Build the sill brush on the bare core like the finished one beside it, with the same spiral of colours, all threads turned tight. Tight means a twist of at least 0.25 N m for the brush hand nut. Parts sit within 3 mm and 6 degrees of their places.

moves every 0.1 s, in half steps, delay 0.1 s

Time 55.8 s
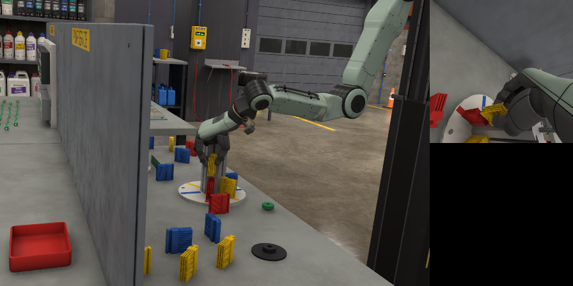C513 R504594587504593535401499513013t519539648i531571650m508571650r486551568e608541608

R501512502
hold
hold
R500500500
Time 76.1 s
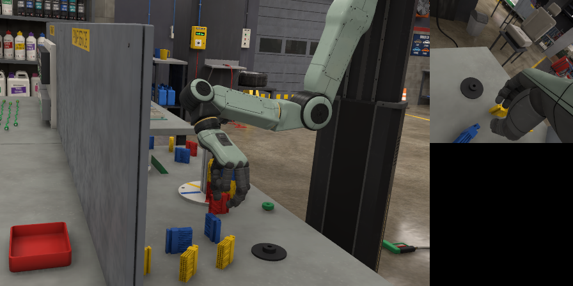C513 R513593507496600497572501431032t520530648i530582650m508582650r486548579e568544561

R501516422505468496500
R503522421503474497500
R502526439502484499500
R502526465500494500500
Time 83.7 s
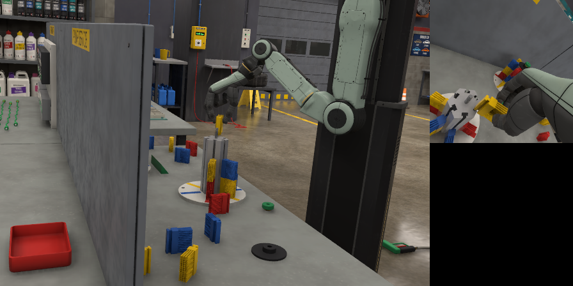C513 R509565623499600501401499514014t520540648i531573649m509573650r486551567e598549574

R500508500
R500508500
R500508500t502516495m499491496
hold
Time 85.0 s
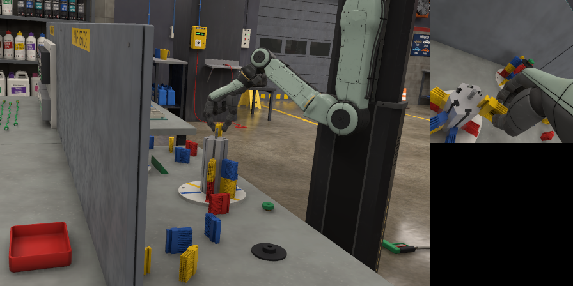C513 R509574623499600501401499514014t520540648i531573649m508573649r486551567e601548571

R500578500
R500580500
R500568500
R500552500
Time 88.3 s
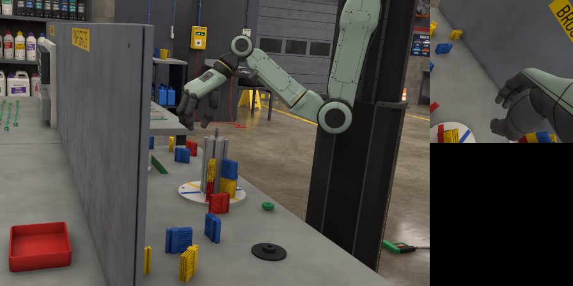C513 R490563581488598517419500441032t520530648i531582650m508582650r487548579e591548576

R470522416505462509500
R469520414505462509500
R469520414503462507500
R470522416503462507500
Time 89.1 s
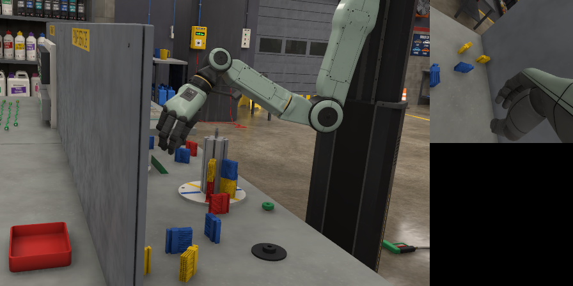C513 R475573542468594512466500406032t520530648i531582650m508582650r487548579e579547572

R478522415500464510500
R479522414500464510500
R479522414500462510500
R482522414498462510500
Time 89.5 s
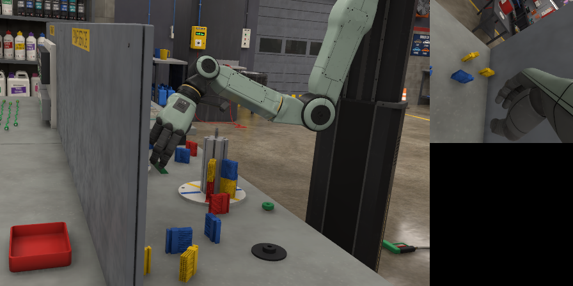C513 R470577523459591503493500400032t520530648i531582650m508582650r487548579e571545568

R485524415498464510500
R488524415498464510500
R489522414498462510500
R492522411496462508500
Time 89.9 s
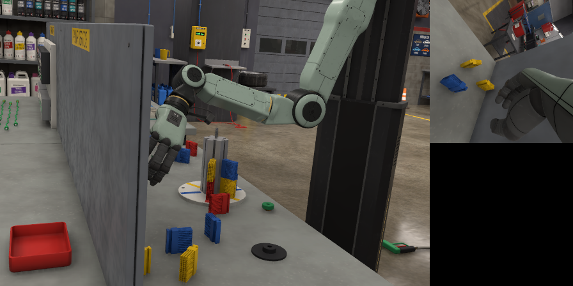C513 R467582504453588490521500402032t520530648i531582650m508582650r487548579e562542563

R497522410496464508500
R501522406496468508500
R507522404495474507500
R513520415495482504500
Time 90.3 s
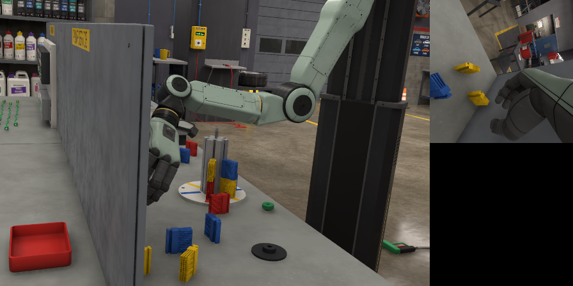C513 R466587483453585477545500411032t520530648i531582650m508582650r487548579e554537555

R516516433
R511508463498496501500
hold
R500498500
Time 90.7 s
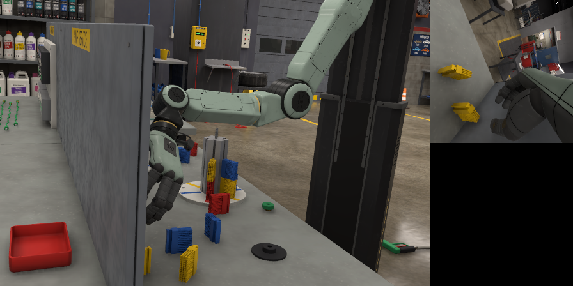C513 R469590471453584473550500413032t520530648i531582650m508582650r487548579e553535551

hold
R500502500
R500510500e500510500
R500526500e500528500
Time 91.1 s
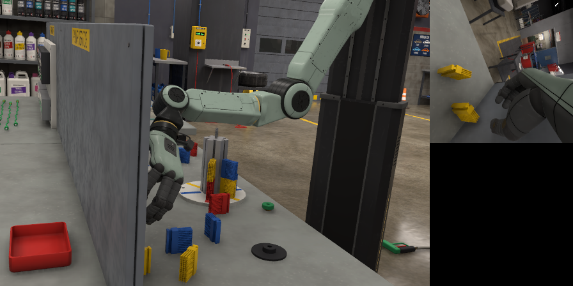C513 R469589471453584472550500414032t520530648i531582650m508582650r487548579e553535551

R500540500e500540500
R500546500e500542500
R500542500e500540500
R500532500e500538500
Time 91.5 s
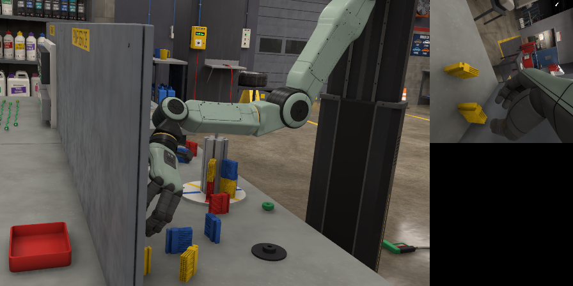C513 R469598471453584472550500414032t520530648i531582650m508582650r487548579e552543551

hold
hold
hold
hold
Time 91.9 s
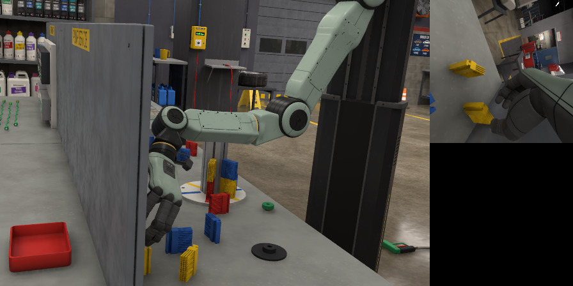C513 R469601471453584472550500414032t520530648i531582650m508582650r487548579e552548551

hold
R500518500500504500500
R500534500
R503544500500504500500
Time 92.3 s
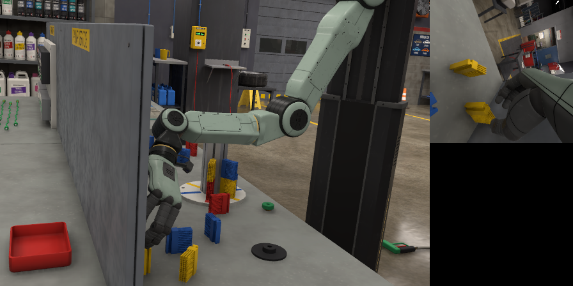C513 R469604471453584473549500413032t520530648i531582650m508582650r487548579e553547551

R500544500i500499500m500499500
R500540500t500504500i500496500m500495500
R500528500t500507500i500493500m500492500
R503514500t500510500i500490500m500490500
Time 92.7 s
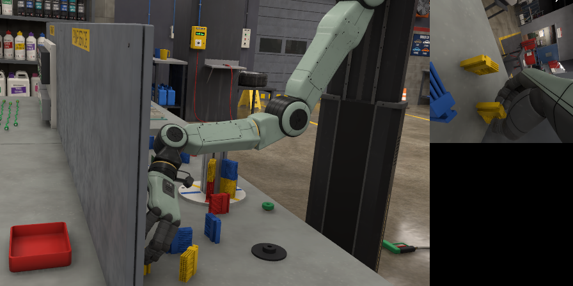C513 R469613471452584474548500412028t520532648i531579650m508579650r487548579e552547551

Rt500510500i500490500m500495500
R500500500t500505501i500496500m500495500
Rt501504498i499499499m500497498
Rt502511496i498496498m499494497r500500497
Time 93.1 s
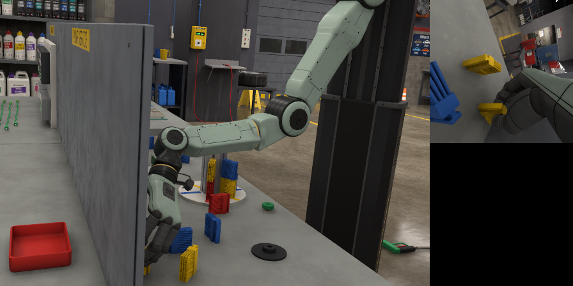C513 R469614471452584474548500412016t519537650i531573650m509573651r487548579e552547550

Rt502518493i498493497m499492496r500500496
R500496500t502517494i499492497
R502476506t502517495i499490497m500490496r500500497
R505454516500502500500r500500497
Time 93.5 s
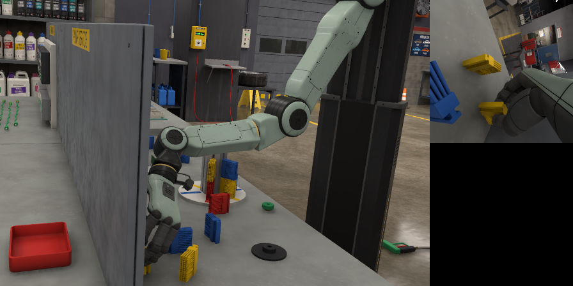C513 R469612471452584474548500412014t520539648i531573650m508572650r487548575e553548551

R509446534500510500500r500500497
R515446550500516500500r500501497
R518442560500520500500r500501497
R519440567502524499500
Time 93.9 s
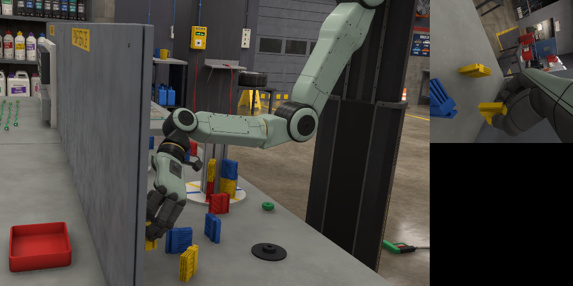C513 R472600481449584479538500408014t520538648i531572650m509571649r487549571e562553558

R520438572502528499500r500501497
R520436576500530500500
R520434579500530500500
R520436579500530500500r500502499
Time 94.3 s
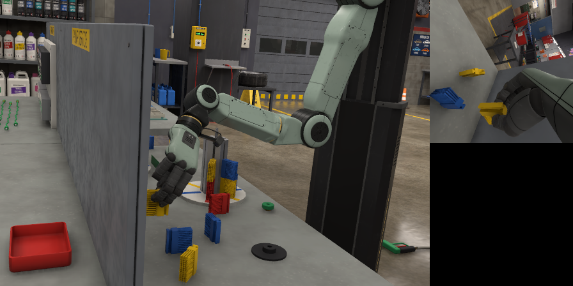C513 R476585498446584490518499402014t520538648i531572650m509571649r486550568e574558565

R520436579502530499500
R521436580502530499500
R520436579501530502500
R520438579501530502500
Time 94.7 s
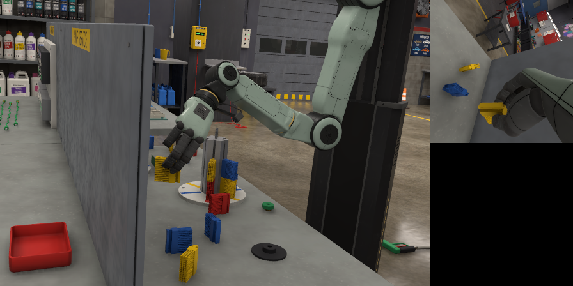C513 R480573514446584500498499400014t520538648i531572650m509571649r486552567e580559569

R519442575502526499500
R516452564502518499500
R509466546
R503484523502504499500
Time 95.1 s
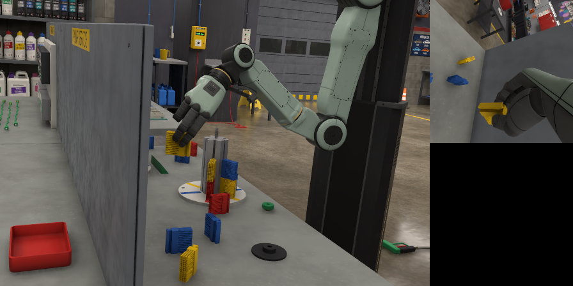C513 R484561530446584509482499402014t520538648i531572650m509571649r486552567e585560571

hold
hold
hold
B500500501
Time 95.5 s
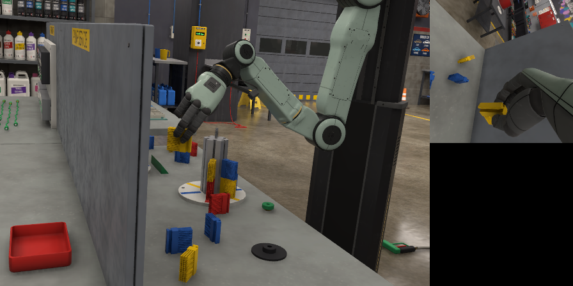C513 R484560531447584510481500402014t520538648i531572650m509571649r486552567e584560571

B497500506
B494500515
R501498502 B490500525
R503498500 B487500533
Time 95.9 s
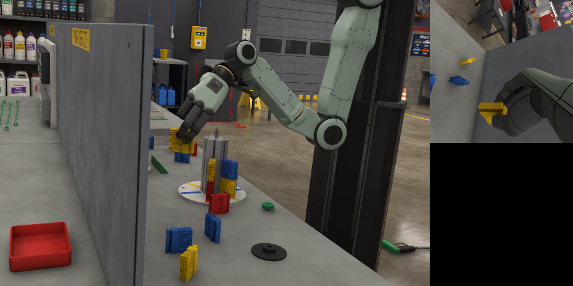C513 R488560528446584508485500401014t520538648i531572650m509571649r486552567e586560573

B484499541
B482499548
B480499552
R503498500 B478499556
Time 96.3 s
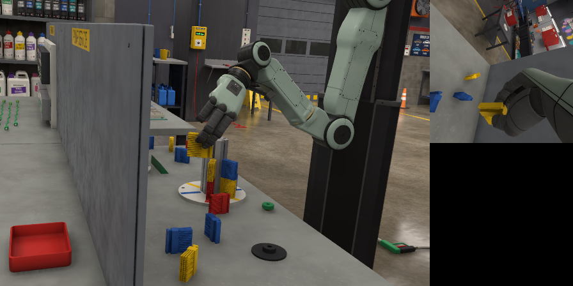C513 R502560519446584500499500400014t520538648i531572650m509571649r486552567e593560577

B476499561
B475498564
R500500500 B474498565
R500500500500498500500 B474498564
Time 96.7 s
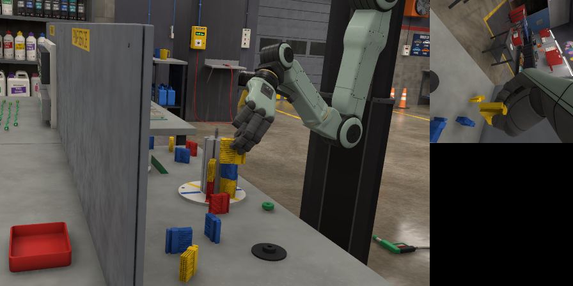C513 R521560510446584491517500401014t520538648i531572650m509571649r486552567e599560582

B475498562
B477499559
B478499555
B480499552
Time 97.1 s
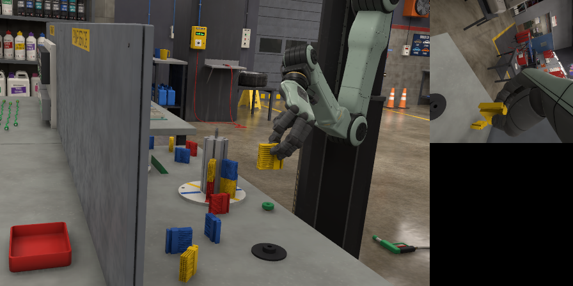C513 R542560505449584481535500406014t520538648i531572650m509571649r486552567e606560590

B482499547
B485499539
R497500500 B487499531
Rt501518495i499492498m499492497 B491499523
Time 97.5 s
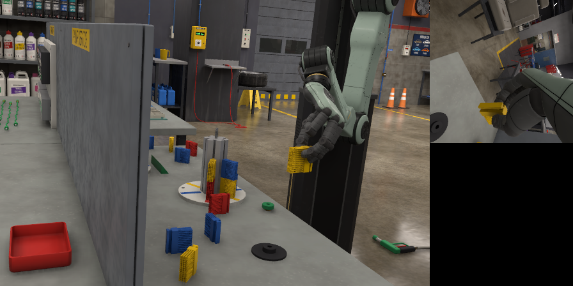C513 R560560504453584473549500413014t520538648i531572650m509571649r486552567e611560598

B495500514
R499502498500502500500 B497500505
B496500501
R500500500500500500500 B490500499
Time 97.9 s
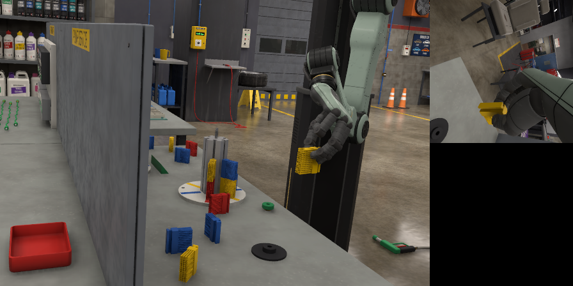C513 R562560504453584473550500413014t520539648i531573650m509572650r486552567e611560600

B482500498
B475500497
B468500496
B461500496
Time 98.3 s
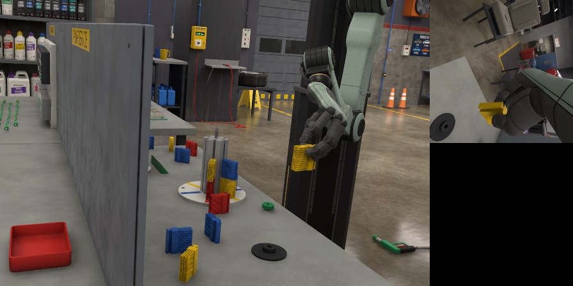C513 R560560515453584473550500413014t520539648i531573650m509572650r486552567e609560610

B456500495
B451500495
B447500495
B443500495
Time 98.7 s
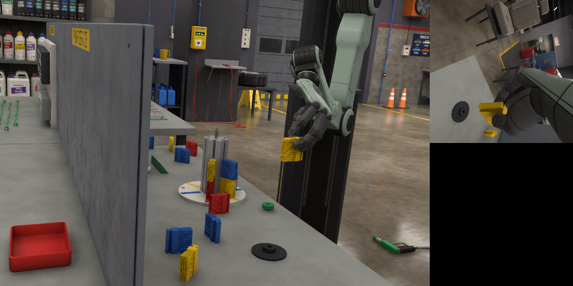C513 R556560536453584473549500413014t520539648i531573650m509572650r486552567e606560631

B440500495
B438500495
B438500494
B438500494
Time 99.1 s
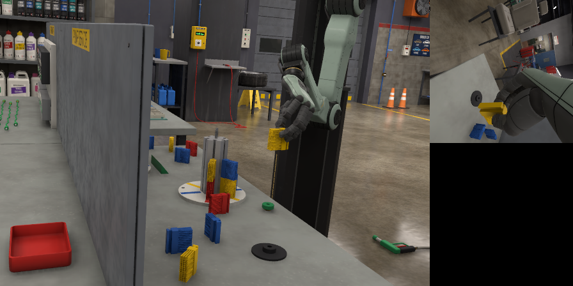C513 R551560561452584474548500412014t520539648i531573650m509572650r486552567e603560651

B438500495
B440500495
B442500495
B446500495
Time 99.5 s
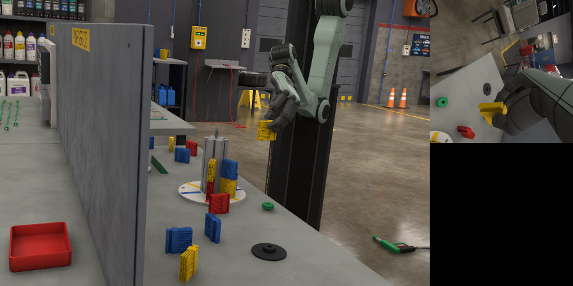C513 R546560592452584475546500411014t520539648i531573650m509572650r486552567e599560685

B450500495
B456500495
B461500496
B467500497
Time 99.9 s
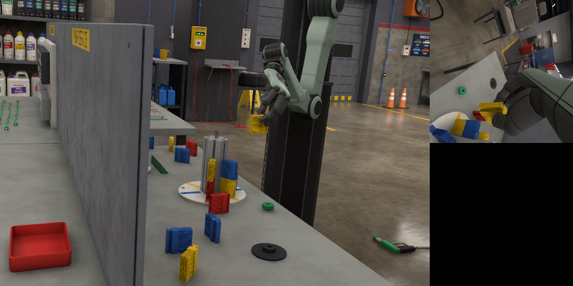C513 R542560613452584475545500411014t520539648i531573650m509572650r486552567e597560705

B474500497
B481500498
B488500499
hold
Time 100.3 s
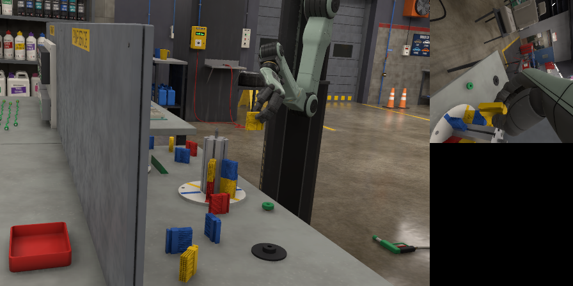C513 R541560622451584475545500411014t520539648i531573650m509572650r486552567e596560714

hold
hold
hold
hold
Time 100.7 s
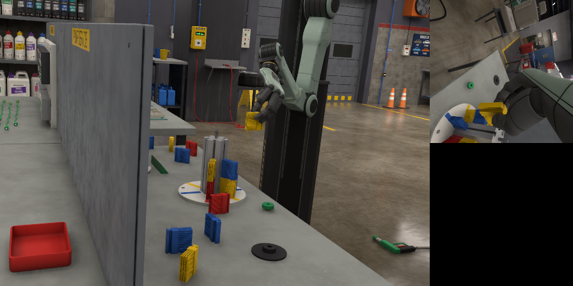C513 R541560622451584476545500411014t520539648i531573650m509572650r486552567e596560714

hold
hold
hold
R482516512500504500500i498491496m499491496
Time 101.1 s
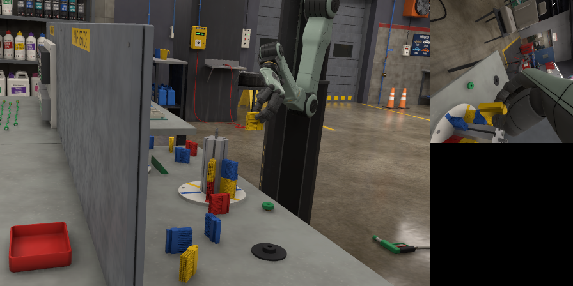C513 R541560622451584476545500411014t520539648i531573650m509572650r486552567e596560714

R460532527500508500500
R443546538500516500500
R433552541500526500500
R430556544500530500500
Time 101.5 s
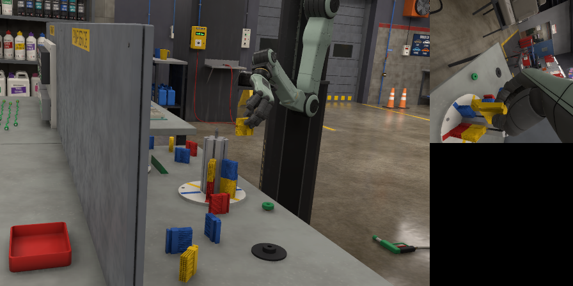C513 R531568628450584480536500407014t520539648i531573649m508572650r486552567e598560717

R428558545500530503500
R428558545500530503500
R430558544501532502500
R432560543501532502500
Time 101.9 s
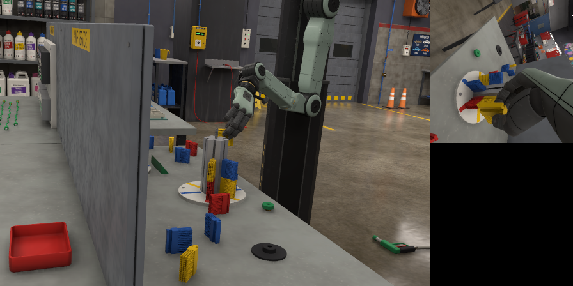C513 R513582640446584494511500401014t520539648i531573649m508572650r486552567e601561722

R435566540501532502500
R442574537500530503500
R451580529500530503500
R465582521501526502500
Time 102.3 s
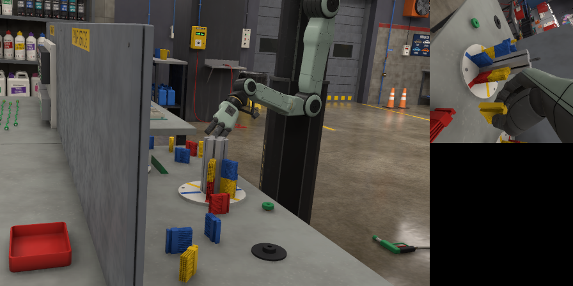C513 R500599648446584507488500401014t520539648i531573649m508572650r486552567e601561722

R479580512500518503500
R489566506500510503500
R498546501
R502522499
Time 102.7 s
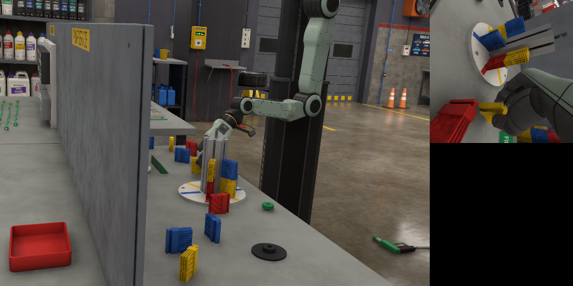C513 R497613650447584512479500402014t520539648i531573649m508572650r486552567e601561722

hold
R500500500
hold
Rt501513496i499494498m499493497
Rt500504499i500498499m500498499
Rt500499500i500501500m500501500
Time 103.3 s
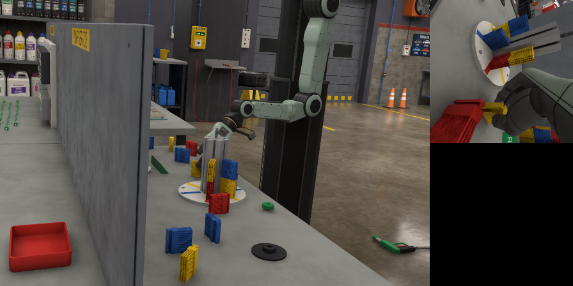C513 R497614650446584512479500402015t520539648i531573649m508572650r486552567e601561722

hold
Ri500501500m500501500
Rt500499500i500501500
Ri500502500m500502500
Rt500498500i500501500
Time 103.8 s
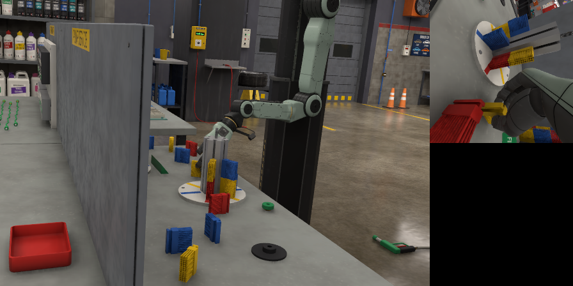C513 R497614650446584512479500402019t520537649i531575650m508574650r486552567e601561722

R500496500i500501500
R500476500t500496500i500504500m500506500r500498503
R500456500500500497500t500495500i500506500m500507500r500497507
R497456500497500487500r500497508
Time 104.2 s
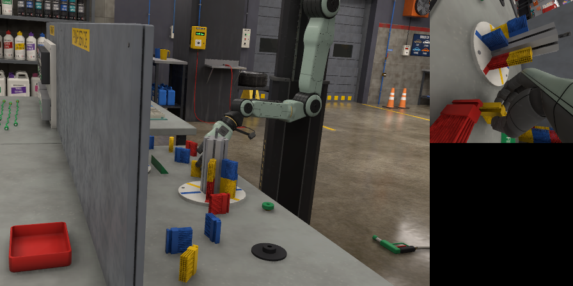C513 R497610650447584512479500402026t519533649i531578650m508579650r487551569e601561722

R493464501494500474500r500499507
R490474500494500467500r500500505
R488480502492500465500
R487482503492500465500r500500502
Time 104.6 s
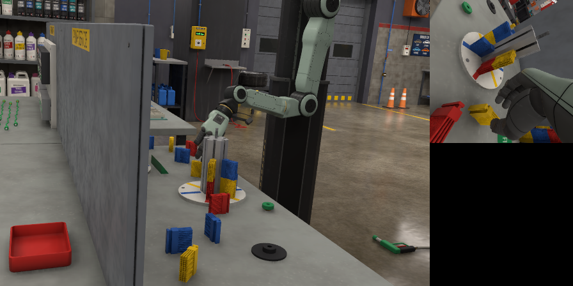C513 R497604650461591508479500402033t519530649i531582650m508582650r487549577e595560719

R487482503492500465500
R487484503492500465500
R485486504494500464500
R484488503494500464500
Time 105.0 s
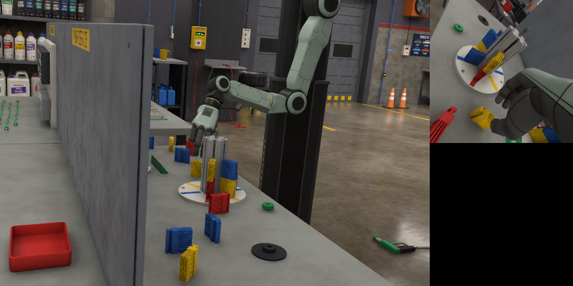C513 R495601651486599503479500402033t519530649i531582650m508582650r487549579e582558714

R481488502492500465500
R481490505492500465500
R481492505494500467500
R481500502494500467500
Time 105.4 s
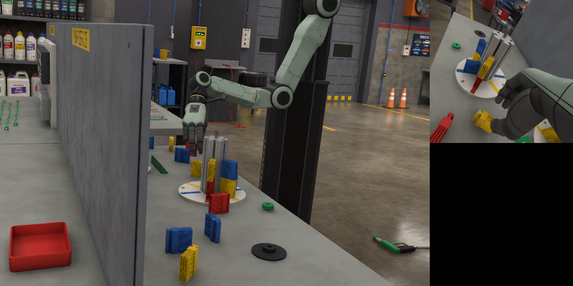C513 R492598651516599497480500402033t519530649i531582650m508582650r487549579e563551711

R483508504494500467500
R488518504495502471500
R494522502495502478500
R498514501497500490500
